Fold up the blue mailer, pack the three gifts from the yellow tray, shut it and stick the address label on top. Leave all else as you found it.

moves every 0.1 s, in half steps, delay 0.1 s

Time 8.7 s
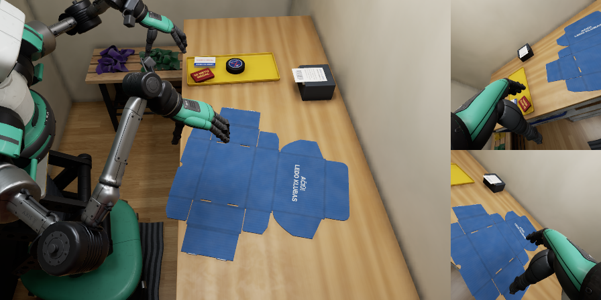C551 R483663398500600500597500524096t515488623i521606624m504606625r487607622l472604602e428656324 L452672495499600500403499477096t515512623i521394624m504394625r487393622l472396602e378667541

hold
B497498494
B489494479
B480490461
B473487449
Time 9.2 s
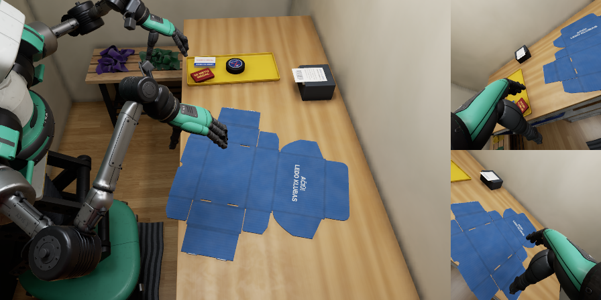C551 R479663388499600499598501518096t515488623i521606624m504606625r487607622l472604602e419656316 L453672487499600500402499482096t515512623i521394624m504394625r487393622l472396602e381667536

B472485446
B475487453
R502500504 B484492469
hold
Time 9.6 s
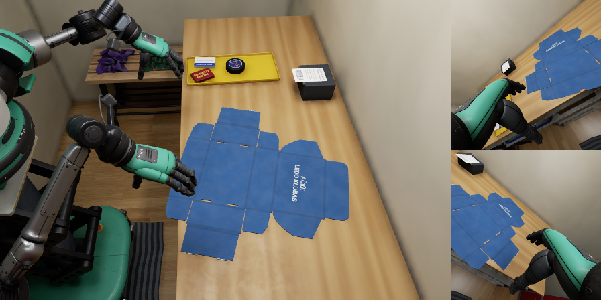C551 R462662360500600501600500504096t515488623i521606624m504606625r487607622l472604602e395656300 L450671462500600501400500496096t515512623i521394624m504394625r487393622l472396602e387667523

hold
hold
hold
hold
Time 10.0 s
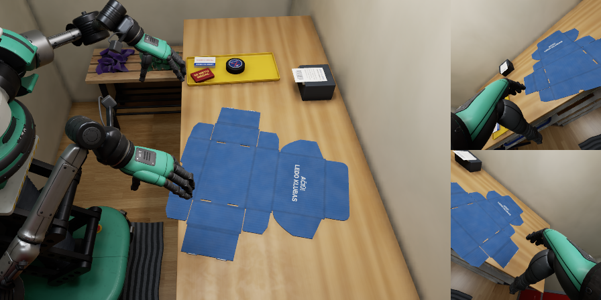C551 R464663363499600500600501504096t515488623i521606624m504606625r487607622l472604602e395656300 L452672464499600500400499496096t515512623i521394624m504394625r487393622l472396602e388667523

hold
hold
hold
hold
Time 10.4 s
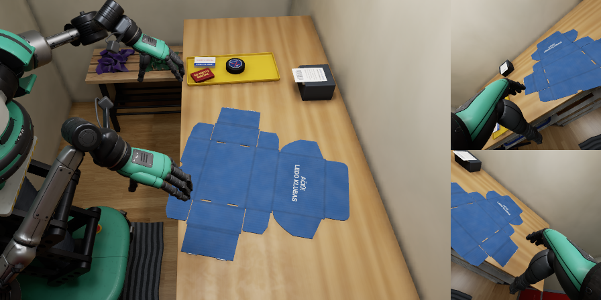C551 R463663362500600500600500504096t515488623i521606624m504606625r487607622l472604602e395656300 L451672463499600501400499496096t515512623i521394624m504394625r487393622l472396602e388667523

hold
hold
Lr500504501
Li501500500m501500500r500524499l501512505
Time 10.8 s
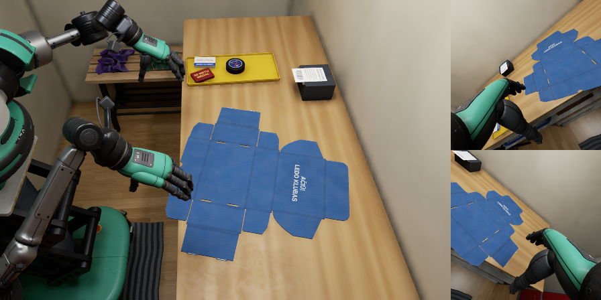C551 R463663362500600500600500504096t515488623i521606624m504606625r487607622l472604602e395656300 L451672463499600501400499496096t515512623i521394624m504394625r487394622l472396602e388667523

Li502500500m502500500r501558481l504543504
Lr502561455l507563481
Li502500500r503541449l506551455
Ll503524457
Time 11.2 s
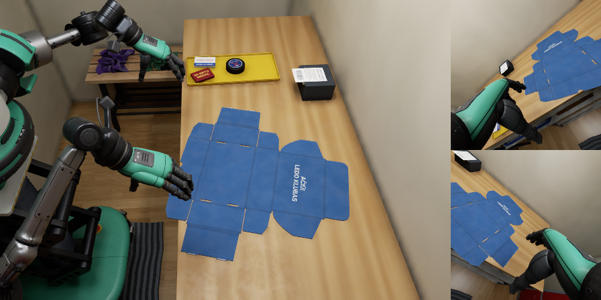C551 R463663362500600500600500504096t515488623i521606624m504606625r487607622l472604602e395656300 L451672463499600501400499496096t515512623i523395624m506394625r489459583l478458587e388667523

Lr501501487
Lr500500496l500500494
Lr500499496l500500496
L500502498500502500500
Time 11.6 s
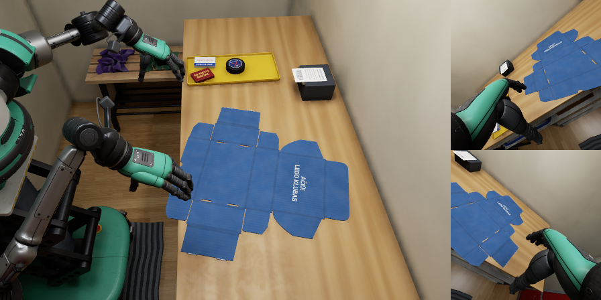C551 R463663362500600500600500504096t515488623i521606624m504606625r487607622l472604602e395656300 L451672463499600501400499496096t515512623i524395624m506394625r490461568l478462562e388667523

L502506496498504500500r500500498
L504512494494508498500r500500499
L506518492492512498500e488524504
L506524488490514496500e486534501
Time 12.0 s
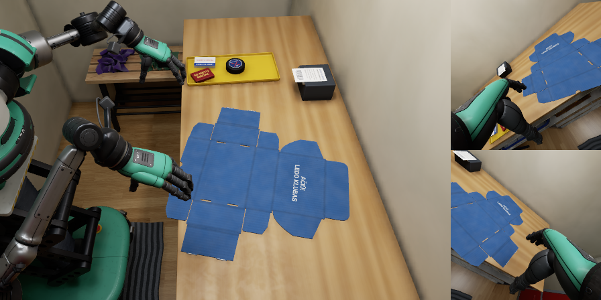C551 R463663362500600500600500504096t515488623i521606624m504606625r487607622l472604602e395656300 L452674462500600497400500502096t515512623i524395624m506394625r490460566l478461560e386670524

L509528486486518495500e482536503
L510532488486520493500e476538507
L510534488484520491500e470542507
L510534490482520487500e464542507
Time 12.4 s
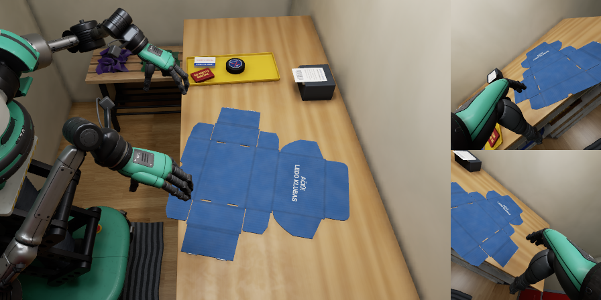C551 R463663362500600500600500504096t515488623i521606624m504606625r487607622l472604602e395656300 L455681459503599487401505516096t515512623i524395624m506394625r490460566l478461560e381678524

L508534492483520485500e458542508
L508534496485518483500e454542508
L508532502485516479500e448540508
L506532508487514477500e442536508
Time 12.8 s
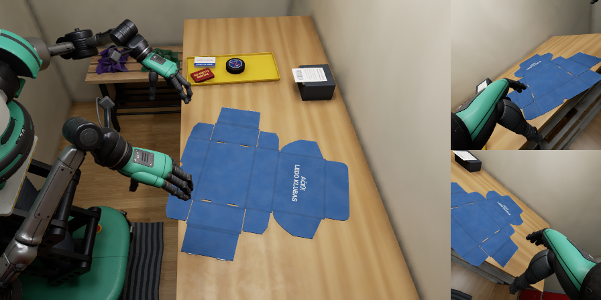C551 R463663362500600500600500504096t515488623i521606624m504606625r487607622l472604602e395656300 L457688457513596474406520528096t515512623i524395624m506394625r490460566l478461560e372687526

L504530512487512475500e440532508
L503526518489508474500e438524508
L501524522493506474500e438520508
L499520526497504474500e440514508
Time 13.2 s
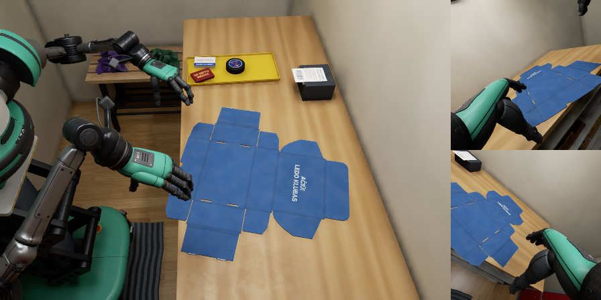C551 R463663362500600500600500504096t515488623i521606624m504606625r487607622l472604602e395656300 L458693460528589465414540532096t515512623i524395624m506394625r490460566l478461560e359692528

L497520528499502474500e442508508
L497516530499500474500e446504506
L495512530501500474500e450500506
L493510528503498478500e456496504
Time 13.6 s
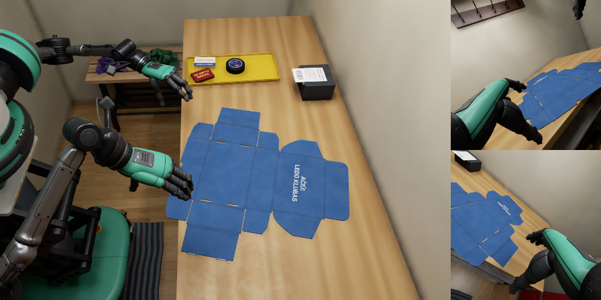C551 R463663362500600500600500504096t515488623i521606624m504606625r487607622l472604602e395656300 L458696466545582465424556533096t515512623i524395624m506394625r490460566l478461560e347693529

L493508524505498480500e462494505
L493504522505498482500e466492503
L493504520505498486500e472494503
L495502516502498488500e478494503
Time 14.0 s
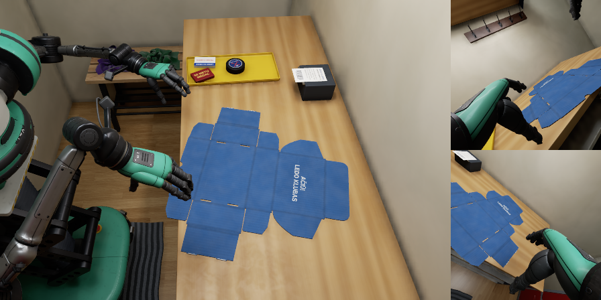C551 R463663362500600500600500504096t515488623i521606624m504606625r487607622l472604602e395656300 L457697471556576468431564534096t515512623i524395624m506394625r490460566l478461560e339692530

L496504510502498492500e486496501
L498500506502500494500
hold
hold
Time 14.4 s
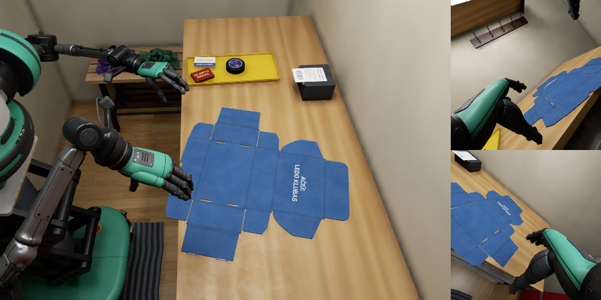C551 R463663362500600500600500504096t515488623i521606624m504606625r487607622l472604602e395656300 L457698473559574469434567534096t515512623i524395624m506394625r490460566l478461560e337691531

hold
Rt509505502i500504498m500501500
Rt540530500i501512494m500511498r500505499l500501499
Rt559560485i504528483m500527493r498515494l497504497
Rt550585465i505536474m500535486r497524488l493512491
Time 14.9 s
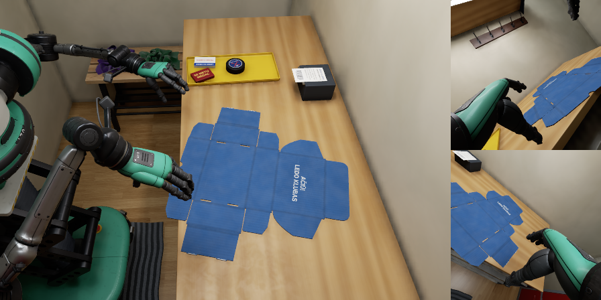C551 R463663362500600500600500504089t552512624i522615620m504618624r487612620l472604603e395656300 L457698473559574469434567534096t515512623i524395624m506394625r490460566l478461560e337691531

Rt508589452i505530476m500531483r496527483l489518485
Rt483563463i503514486m501517488r497518487l490516485
Ri501504495m501510491r498510492l494510488
Ri500502497m500507493r499508492l498503495
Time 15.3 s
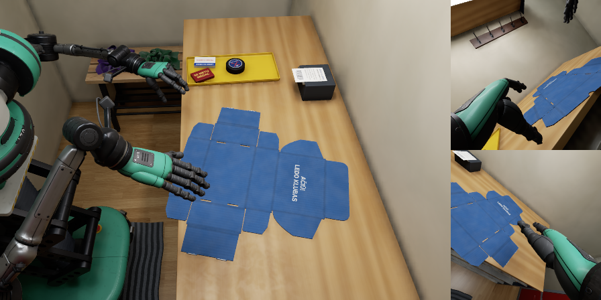C551 R463663362500600500600500504030t561600577i527642598m504648607r483638604l461621588e395656300 L457698473559574469434567534096t515512623i524395624m506394625r490460566l478461560e337691530

Rt494503499i500501498m500505495l499502497
R500500502
R502502508504500500500r500502498
R503506516510502500500t500501500
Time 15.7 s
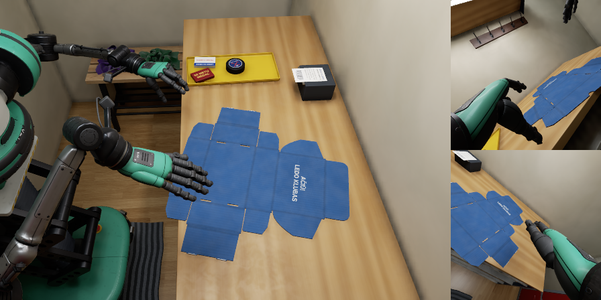C551 R463663363500600501600500504030t555603575i527643597m504653602r483644598l461621588e395656300 L457698473559574469434567534096t515512623i524395624m506394625r490460566l478461560e337691530

R507510526518502501500t500501499e500504500
R509512538524502503500t500501499e500502500
R510514550532504505500t498501499e502504502
R512516561540506506500e504508504
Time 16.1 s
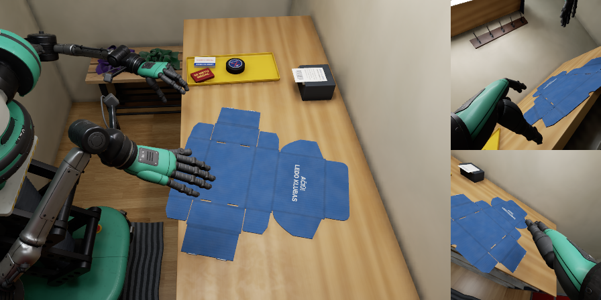C551 R465665371498598518600502502029t555604575i527643597m504653602r483645597l461621588e396657301 L457698473559574469434567534096t515512623i524395624m506394625r490460566l478461560e337690530

R511518568546508508500t500500499e504512504
R509516574552512512500t501500500e504512504
R509510580559514518500e504512504
R509508582565516523500e504514504
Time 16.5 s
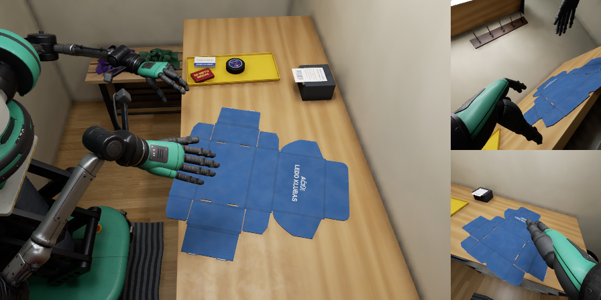C551 R467668389492584553599512497029t556604574i527643597m504653602r483645597l461621588e397659302 L457698473559574469434567534096t515512623i524395624m506394625r490460566l478461560e337690530

R509500582571520529500e504514504
R507494582577522535500t501500500e504518504
R498482590584518543500e506526508
R486466594594514552500e508534512
